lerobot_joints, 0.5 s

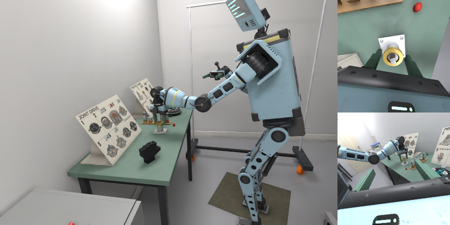R joints 25 24 -2 124 -83 69 -40, 405 -116 1096, 23 97 -7, 97 -23 -7, 110. L joints 60 9 4 60 3 -106 80, 583 351 867, -1 1 -100, -100 3 1, 64. Torso joints 487. Base. Camera -137 1327 1354, 52 -79 -33, -85 -53 -7
{"right_j1.pos": 25.1, "right_j2.pos": 23.7, "right_j3.pos": -2.0, "right_j4.pos": 123.6, "right_j5.pos": -83.4, "right_j6.pos": 68.7, "right_j7.pos": -40.3, "right_grip.pos": 100, "left_j1.pos": 60.2, "left_j2.pos": 9.0, "left_j3.pos": 3.7, "left_j4.pos": 59.7, "left_j5.pos": 3.3, "left_j6.pos": -106.2, "left_j7.pos": 79.9, "left_grip.pos": 58, "t1.pos": 487.5, "forward.pos": 0.0, "left.pos": 0.0, "turn_left.pos": 0.0}

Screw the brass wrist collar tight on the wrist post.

{"right_j1.pos": 25.3, "right_j2.pos": 23.8, "right_j3.pos": -2.0, "right_j4.pos": 123.8, "right_j5.pos": -83.4, "right_j6.pos": 68.7, "right_j7.pos": -40.1, "right_grip.pos": 100, "left_j1.pos": 61.3, "left_j2.pos": 2.5, "left_j3.pos": 15.2, "left_j4.pos": 60.2, "left_j5.pos": -10.4, "left_j6.pos": -106.0, "left_j7.pos": 132.9, "left_grip.pos": 58, "t1.pos": 486.7, "forward.pos": 0.0, "left.pos": 0.0, "turn_left.pos": 0.0}
